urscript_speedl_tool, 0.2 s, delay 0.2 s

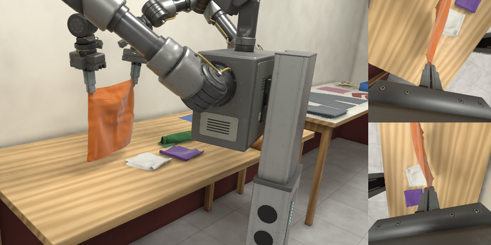R -182 232 1329, -8 98 -15, -89 0 46, 2. L -295 229 1110, 7 99 14, 89 0 -45, 2. Base. Camera 1346, 2 28 96, 100 -7 0

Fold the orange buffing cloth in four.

speedl(in_tool([-0.013, 0.042, 0.080, 0.00, 0.00, 0.00]), a=5) # right
rq_move(255) # right
speedl(in_tool([-0.015, -0.035, 0.080, 0.00, 0.00, 0.00]), a=5) # left
rq_move(243) # left
set_base([0.000, 0.000, 0.00])
